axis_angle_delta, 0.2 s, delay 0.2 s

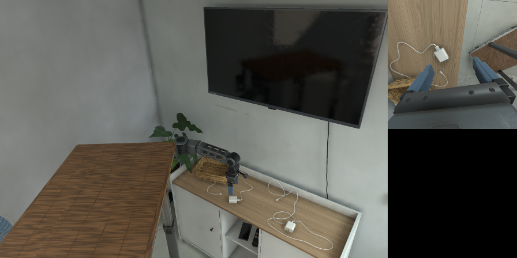R 451 -608 179, 0 0 -100, -93 36 0, 94. Camera -913 -553 1420, 86 10 -50, 7 -99 -8

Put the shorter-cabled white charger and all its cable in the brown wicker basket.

position: 4.3 -1.4 -2.8; rotation: -0.04 0.00 1.00 13.6
